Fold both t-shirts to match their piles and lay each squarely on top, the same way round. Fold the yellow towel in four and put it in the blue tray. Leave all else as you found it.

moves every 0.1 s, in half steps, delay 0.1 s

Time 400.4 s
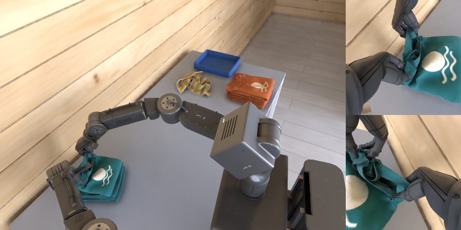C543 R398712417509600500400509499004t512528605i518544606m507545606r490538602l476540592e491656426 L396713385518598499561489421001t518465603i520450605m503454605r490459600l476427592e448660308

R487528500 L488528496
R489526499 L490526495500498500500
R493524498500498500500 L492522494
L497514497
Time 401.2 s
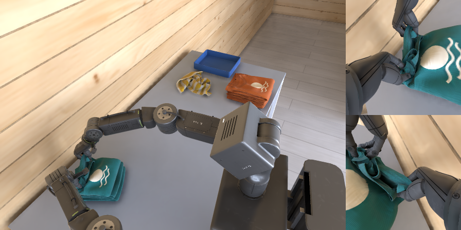C543 R394719417509600500400509497004t513528605i518544606m507545606r490538602l476540592e488662420 L393719385518598500561488422001t518465603i520450605m503454605r490459600l476427592e450665312

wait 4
R506498500 L505498496
hold
hold
hold
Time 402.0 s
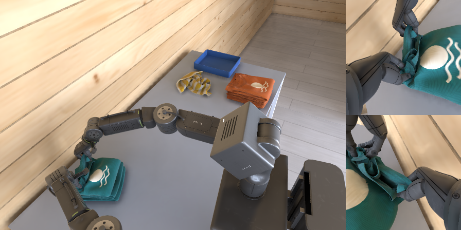C543 R394719418509600500400509497004t513528605i518544606m507545606r490538602l476540592e488662420 L393719385518598500561489422001t518465603i520450605m503454605r490459600l476427592e450665312

R501498497501500502500t504535483r501497498
R497498499499500504500t503524490i499490495m497496497r499505501l498506501
R495498498500500506500t500499499i500511501m496512500r499517502l497519502
R496498499500500506500t500483500i499521500m497522500r499530501l500529500
R495498498501500508500t500478500i499523499m498522499r501527500
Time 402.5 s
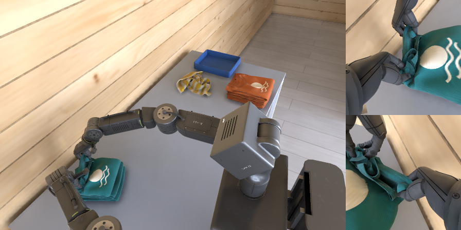C543 R393719418507600500400507497007t513529605i519548607m505549606r489544603l474547593e488663420 L393719385518598500562489422001t518465603i520450605m503454605r490459600l476427592e450665312

R495498498501500508500t500478499i499519498r501515498l503513498
R495498498501500508500t500491499i500508498m500506499r501506498l502506499
R495498498501500508500t500498500
R496498499t500502500i500499500r500501500
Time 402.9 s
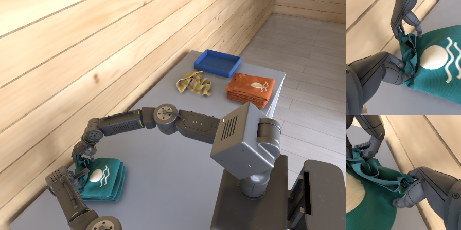C543 R392719418503600500400503497051t513507604i518571605m503570605r489569602l476571592e488663420 L393719385518598500562488422001t518465603i520450605m503454605r490459600l476427592e450665312

R494498500500500506500
R493498498500500506500
R493498498501500508500
R495498498501500508500
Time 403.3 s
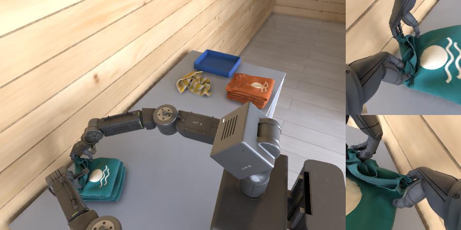C543 R390719418500600500400499497049t513509604i518570605m504570605r489570602l477572592e487664420 L393719385518598500562488422001t518465603i520450605m503454605r490459600l476427592e450665312

R495498498501502508500
R495498498501500508500
R495498498500500506500
hold
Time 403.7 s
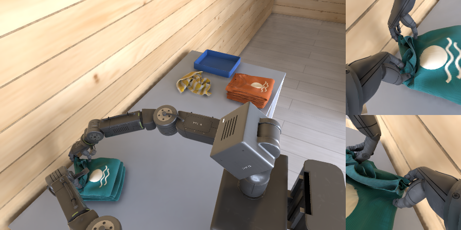C543 R388719418495600500400495497049t513509604i518570605m504570605r489570602l477572592e487664420 L393719385518598500561488422001t518465603i520450605m503454605r490459600l476427592e450665312

hold
R504498499501500502500
hold
hold
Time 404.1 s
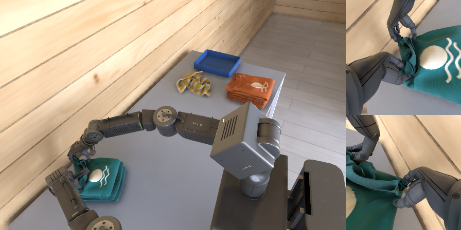C543 R387719418494600500400494497049t513509604i518570605m504570605r489570602l477572592e487665419 L393719385518598500561488422001t518465603i520450605m503454605r490459600l476427592e450665312

hold
R492496496501500508500
R482494498501500515500
R476490498501500521500
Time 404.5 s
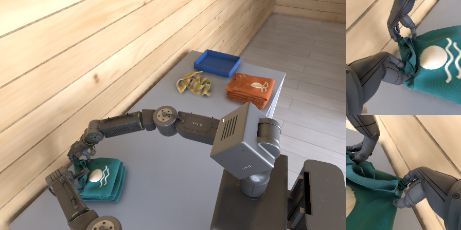C543 R387719418492600500400492497049t513509604i518570605m504570605r489570602l477572592e487665419 L393719385518598500561488422001t518465603i520450605m503454605r490459600l476427592e450665312

R477486500500500523500
R484476501501500523500
R491466503500500519500
R495456504501500516500e505476513
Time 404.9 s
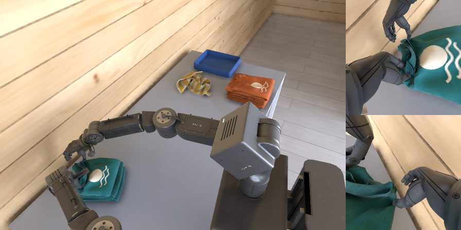C543 R382717418481598500402481497049t513509604i518570605m504570605r489570602l477572592e487666419 L393719385518598500561488422001t518465603i520450605m503454605r490459600l476427592e450665312

R499454503500502513500e508472512
R500454506
R501460510499506503500
R505466513497508499500
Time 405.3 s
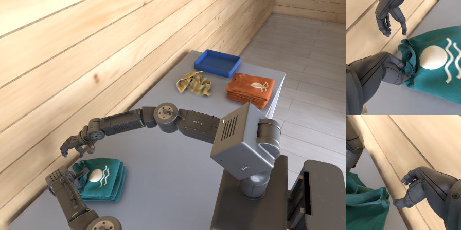C543 R380711419473596501404473497049t513509604i518570605m504570605r489570602l477572592e488662421 L393719385518598500562489422001t518465603i520450605m503454605r490459600l476427592e450665312

R506468517497510497500
R510470522499510496500
R514470527498508494500
R517472532498508494500
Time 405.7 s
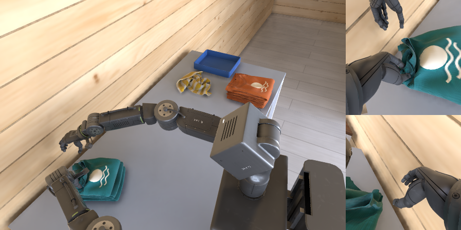C543 R380706422475597501403475502049t513509604i518570605m504570605r489570602l477572592e489659422 L393719385518598500562488422001t518465603i520450605m503454605r490459600l476427592e450665312

R521472535498508494500
R524474540499510496500
R528476543499510496500
R532480544499508496500
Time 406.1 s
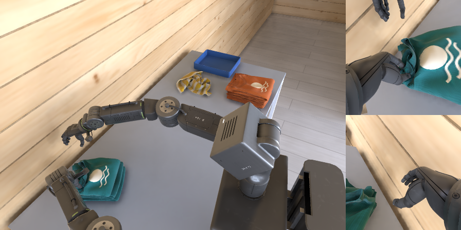C543 R383701428477597501403477507049t513509604i518570605m504570605r489570602l477572592e490657424 L393719385518598500561488422001t518465603i520450605m503454605r490459600l476427592e450665312

R533482548499508496500
R535486547499508496500
R536488549497508497500
R536490549497508497500e520492527
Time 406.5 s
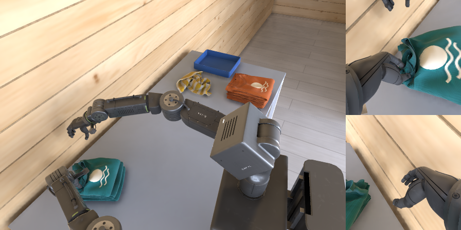C543 R387699436479598501403479512049t513509604i518570605m504570605r489570602l477572592e494654430 L393719385518598500561488422001t518465603i520450605m503454605r490459600l476427592e450665312

R536490549499508496500e519494525
R535492547499506496500e516494522
R531496542499506496500e515500518
R523496530e508498510
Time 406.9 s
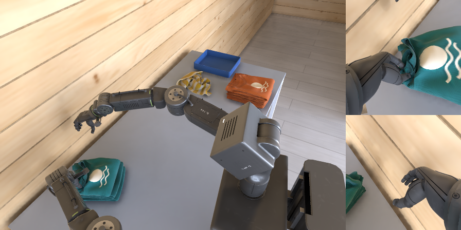C543 R393698444481598501403481516049t513509604i518570605m504570605r489570602l477572592e498653435 L393719385518598500561488422001t518465603i520450605m503454605r490459600l476427592e450665312

Re499502503
R508498504
L505498496
hold
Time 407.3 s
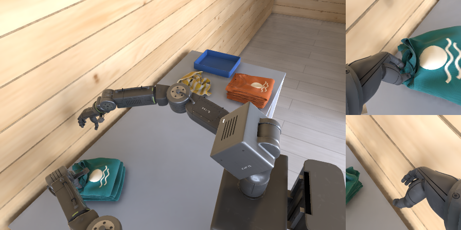C543 R395697448482598500403483518049t513509604i518570605m504570605r489570602l477572592e500652437 L393719385518598499561488422001t518465603i520450605m503454605r490459600l476427592e450665312

hold
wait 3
R502498495 L503498497
hold
hold
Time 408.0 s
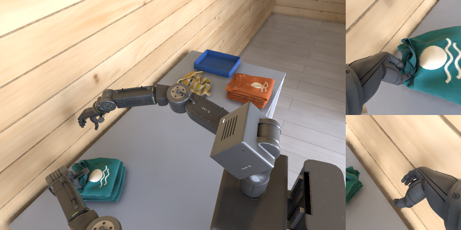C543 R395698448482598500403483518049t513509604i518570605m504570605r489570602l477572592e500652437 L393719385518598499562488422001t518465603i520450605m503454605r490459600l476427592e449665311

hold
L503498497499492503500
L503498497499484503500
L503498497497476503500e499480496
L505498496497470503500
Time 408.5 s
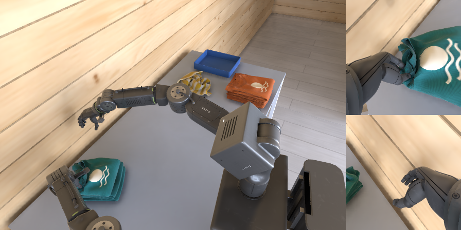C543 R395698448482598500403483518049t513509604i518570605m504570605r489570602l477572592e500652437 L393719385517599500564489424001t518465603i520450605m503454605r490459600l477427592e449665311

L502496495497468503500
L502496495497466503500
L502498495497464503500
L503498497497462503500
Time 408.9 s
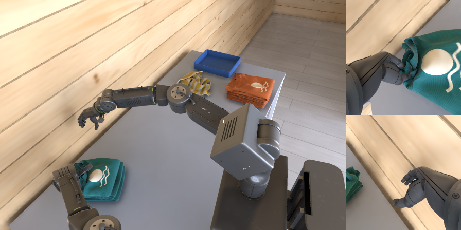C543 R395697448482598500403483518049t513509604i518570605m504570605r489570602l477572592e500652437 L393719385515599501576489436001t518465603i520450605m503454605r490459600l477427592e449661310

L503498497495460504500
L503498497495460504500
L504498499495460504500
L503498497495460504500
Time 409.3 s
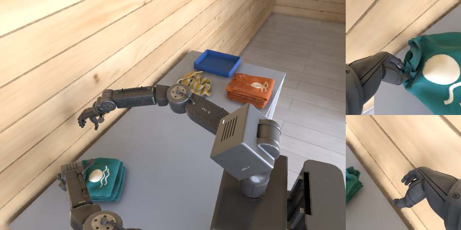C543 R395698448482598500403483518049t513509604i518570605m504570605r489570602l477572592e500652437 L393719385513599501588489455001t517465603i520450605m503454605r490459600l477427592e450657311

L503498497495460504500
L503498497495458504500
L503498497497460503500
L503498497495460504500
